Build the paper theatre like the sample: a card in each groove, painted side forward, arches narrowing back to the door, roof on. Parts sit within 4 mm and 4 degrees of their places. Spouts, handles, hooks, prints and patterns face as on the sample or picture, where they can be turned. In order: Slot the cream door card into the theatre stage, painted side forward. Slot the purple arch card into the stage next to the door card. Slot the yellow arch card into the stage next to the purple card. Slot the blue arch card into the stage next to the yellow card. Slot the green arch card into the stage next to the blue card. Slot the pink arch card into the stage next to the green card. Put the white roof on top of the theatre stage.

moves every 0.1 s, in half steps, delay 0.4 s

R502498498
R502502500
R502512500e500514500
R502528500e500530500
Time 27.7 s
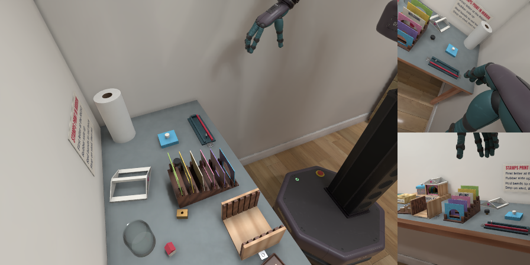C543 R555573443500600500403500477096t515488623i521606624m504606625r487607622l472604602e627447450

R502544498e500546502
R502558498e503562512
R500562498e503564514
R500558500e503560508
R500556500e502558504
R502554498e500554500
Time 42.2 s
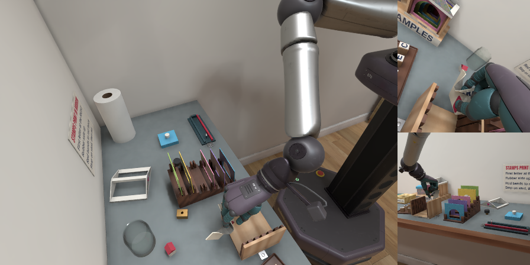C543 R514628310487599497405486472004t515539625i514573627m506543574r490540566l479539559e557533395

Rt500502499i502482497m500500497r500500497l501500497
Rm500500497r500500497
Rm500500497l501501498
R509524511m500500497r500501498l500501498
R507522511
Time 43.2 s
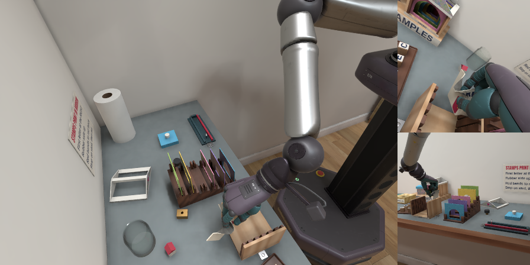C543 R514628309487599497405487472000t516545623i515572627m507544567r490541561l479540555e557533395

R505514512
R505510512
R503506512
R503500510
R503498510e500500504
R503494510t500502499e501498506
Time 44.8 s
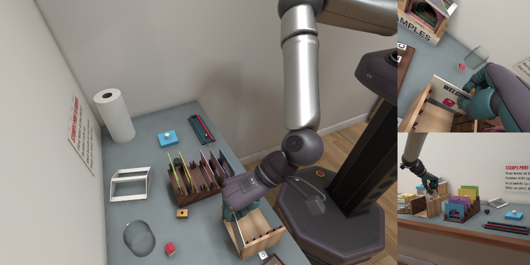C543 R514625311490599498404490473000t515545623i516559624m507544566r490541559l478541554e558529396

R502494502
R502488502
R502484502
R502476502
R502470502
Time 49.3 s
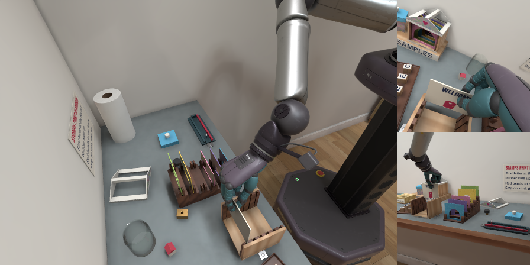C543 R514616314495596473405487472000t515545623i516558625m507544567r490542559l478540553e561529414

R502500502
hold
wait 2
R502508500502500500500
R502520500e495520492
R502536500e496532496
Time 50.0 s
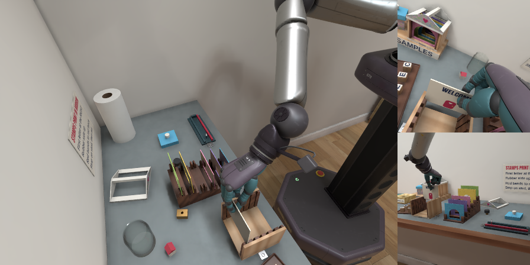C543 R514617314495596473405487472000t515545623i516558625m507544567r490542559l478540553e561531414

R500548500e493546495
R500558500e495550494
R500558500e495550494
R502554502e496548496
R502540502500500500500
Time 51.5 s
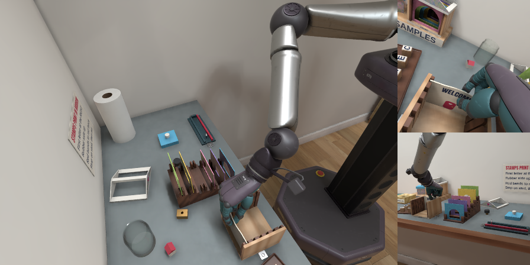C543 R514635313495597474405488472000t515543624i516561625m507544567r490542559l478540553e559545412

R502492502t501494501m500501504
R502480502t500496501r500500502l500500503
R502464502m500500502r500500502
R502444502t500499500m499500502r500500502e503456506
R499434510t500499500r500500502l501500501e505450510
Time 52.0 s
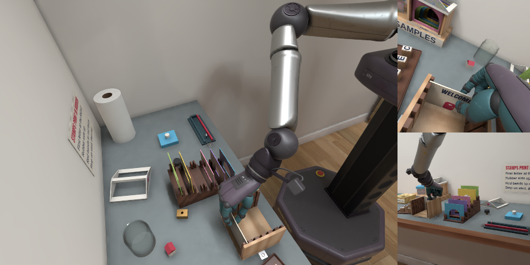C543 R513635313495597474405488472001t515537624i516561625m507544568r490541560l478540555e559544412

R496432526504500500500m500500502r500500502l501500501e510440519
R491440553508500501500r500500502
R487450581512498503500l500499501
R483464606514498503500m500499501r500499501e531428551
R481476624518498502500r500499501e535436557
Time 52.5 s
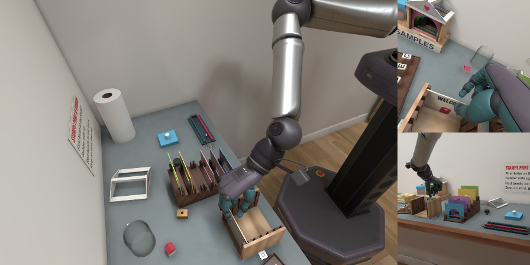C543 R513626314495597474405488472004t515533624i516560625m506545572r490541563l478540558e560538413

R478490631518500502500m500499501l501500501
R478500633520500502500
R479510622518498502500e530466541
R483516606516498503500
R487520583512498503500
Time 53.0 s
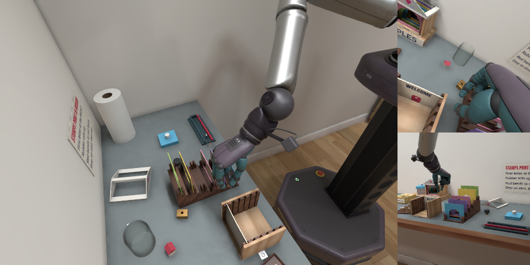C543 R510617333494598484405489470004t515533624i516560625m506544574r490541565l478539559e565524422

R491522559
R495518535506500501500
hold
R501504506
hold
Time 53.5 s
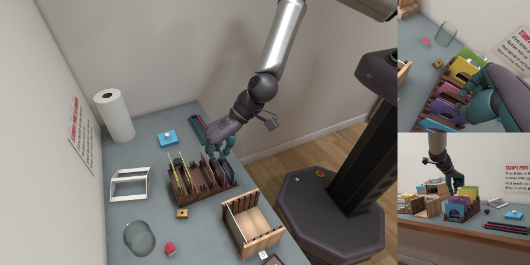C543 R506620356492600495406491468004t515533624i516560625m506544574r490540566l479539560e571517431

hold
hold
hold
hold
hold
R502498498
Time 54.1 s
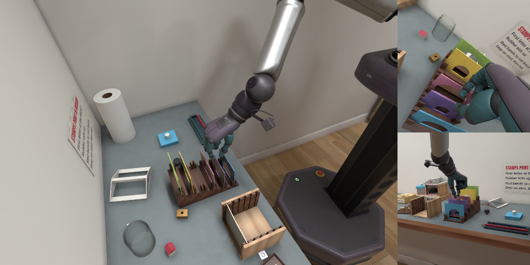C543 R505622360492600497406491468004t515533624i516560625m506544574r490540566l479539560e571518432

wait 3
R502510502
R502522502t500505500i500495500
R502530502e493536507
R500530500t500506500i500495500
R502526500t500505500i501495500
R502518500t500505500i501495500
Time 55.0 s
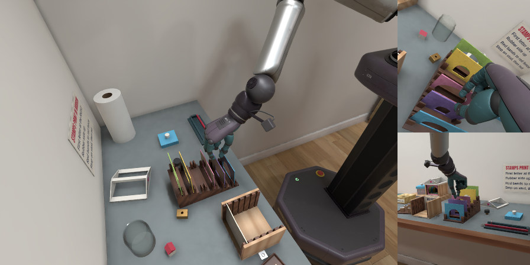C543 R505623359492600497406491468004t515533625i516560625m506544574r490540566l479539560e571518432

R502512500t500503499i500496499
R502508500t501507497i501492497m500500498r500500499l500500498
Rt501510496i502488495m500500497r500500497
R502502500t502513495i502491496m500500497l501500497
R502492500t502513496i501493497m500500497r500500497
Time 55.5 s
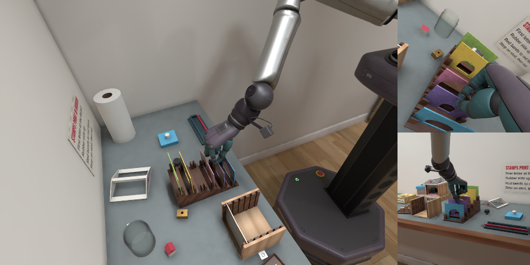C543 R505628360492600497406491468000t515541625i516554626m506544574r490540566l479539560e570524433

R504480500i501494497m500500497r500500497l501500498
R504460500i501493497m500500497l500500498
R504440498i501494497m500500497r500500497l500500498e514448495
R505426490
R508420475498502500500i501494496m500500497r500501497l500501498
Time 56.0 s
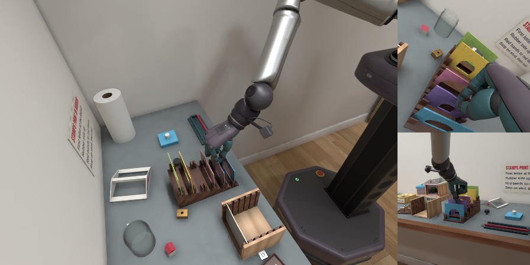C543 R505628360492600497406491468000t515539625i517550625m507544570r490540562l479539557e570524433

R516422450
R524428428500504500500t502513495i501492496m500500497r500501498l500501498e500448454
R530442407500504500500t502510496i502489496m500501498l500501498e489466443
R534456392500504500500e480482434
R536470384500504500500m500501499r499501499l500501499e473492424
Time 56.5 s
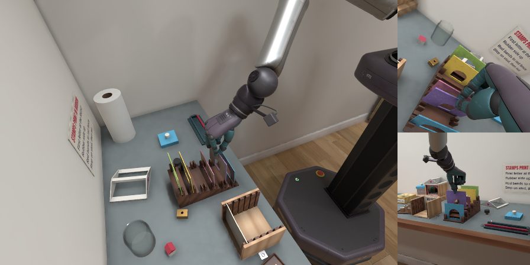C543 R506615357491600497406491468000t515541624i516553626m507544566r490541558l479540553e572514431

R537482380500504500500e468506417
R536492382500504502500e466514415
R534502388500504502500e468522415
R529508403500504502500e473524422
R525512419e478526432
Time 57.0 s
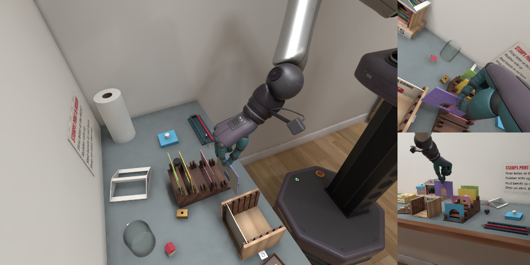C543 R512605337491600497405491471000t515541624i517553625m507545563r490542556l478542551e570506419

R519516442
R515518463498502500500
R508512481
hold
hold
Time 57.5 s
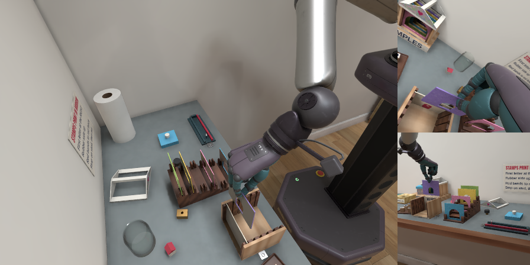C543 R518606315491600497404490474000t515541624i517553625m507545563r490542556l478542551e564510402

hold
hold
hold
R500498504
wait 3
Rt503510497r500501499
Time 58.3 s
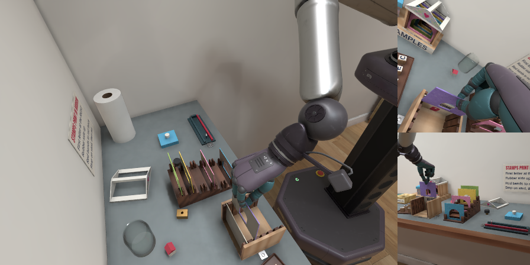C543 R519608312490599497404490474000t515541624i517553625m507545563r490542556l478542551e562513397

hold
hold
R500498500502502500500
R500500500506506499500
R502502500508506499500
R502506500
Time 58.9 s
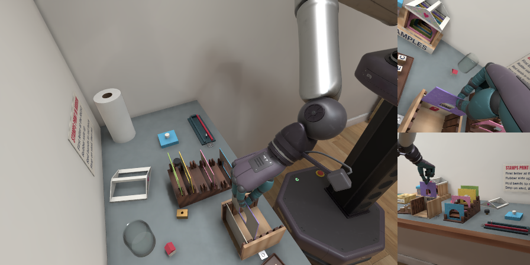C543 R519608312490599497404490474000t515541624i517553625m507545563r490543556l478542551e562513398

R502508502504502500500
R502510502
R502512502
R502512502
R500512502
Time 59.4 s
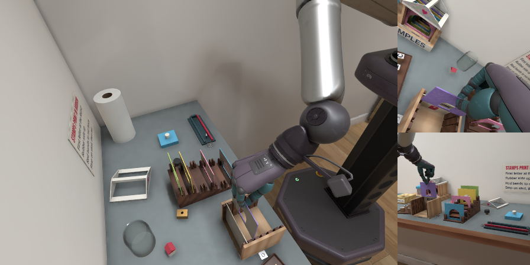C543 R519609312491600500403491477000t515541624i517553625m507545563r490543556l478542551e562512395

R500512502
R500512502
hold
R502502502
hold
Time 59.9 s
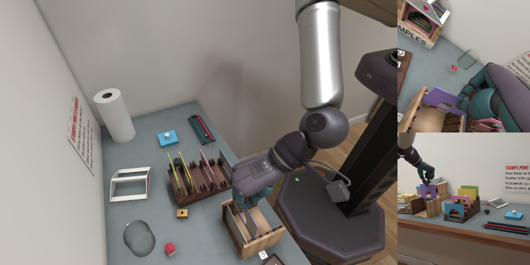C543 R519611312491600501403492477000t515541624i517553625m507545563r490543556l478542551e562514394

hold
R502504502
R502512502498500500500
R502530502498500502500
R502548502497500506500e488540497
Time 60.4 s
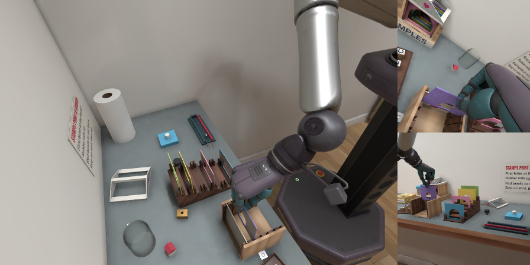C543 R519613312491600501403492477000t515541624i517553625m507545563r490543556l478542551e561515393

R504562504497500508500e485552493
R504568504497500508500e485558493
R504560502497500508500
R502550502497500508500
R502536502497500506500
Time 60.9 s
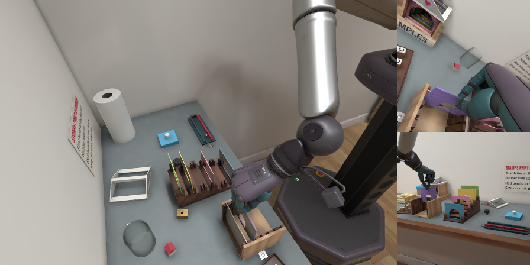C543 R519617312490599500403490477000t515541624i517553625m507545563r490543556l478542551e560518393

R502526502t503507497i501492497
R506512503t501502499i500497499
R509502505t500499500i500501500
R509498505t500497500i500503500
Rt500495500i500505500
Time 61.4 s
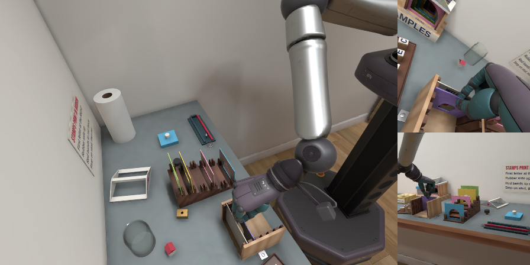C543 R519629312484599498404484477000t515541624i517553625m507545563r490543556l478542551e558528391

Rt500493500i499507500m500499505r500498504l501498503
Rm500499504r500499504l500499503
Ri499502500m500499507r500498507l501498505
Rm500500504l500499503
Rm500501504r500500504
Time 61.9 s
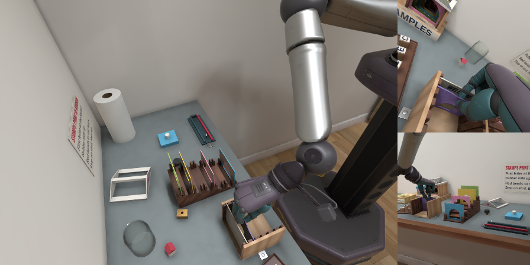C543 R520631312484599498404484478000t515538624i516556625m507545563r490543556l478542551e558529391

R502492502m500500502r500500502l500500502
R502480502m499500502r500500502
R499464506m499500502r500500502
R493448511l501500502e508466519
R478438524500498500500m500500502
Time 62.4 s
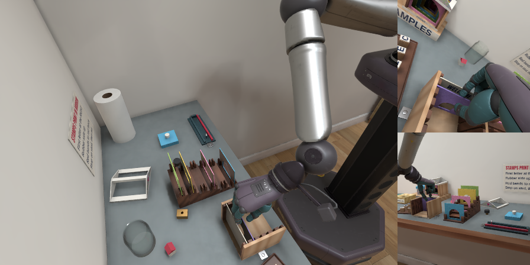C543 R520631312484599498404484478005t515533624i515561626m507544570r490540563l478539556e558529391

R460436542500496498500
R437438562500496496500
R421446579499494494500e522452566
R408456591499494494500e520466566
R402466597499492494500
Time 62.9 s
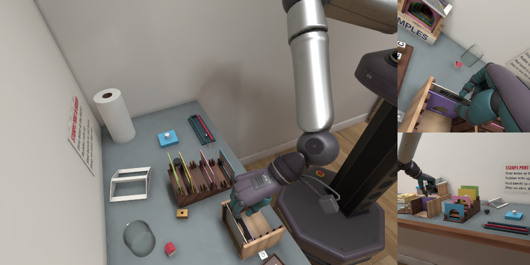C543 R518623313484599498404484477005t515533624i515561625m506544573r490540566l479539559e559523394

R400474597500494496500
R402482597500494496500e513488537
R410488589500494496500e508498527
R421494579500494496500e502508520
R437502562
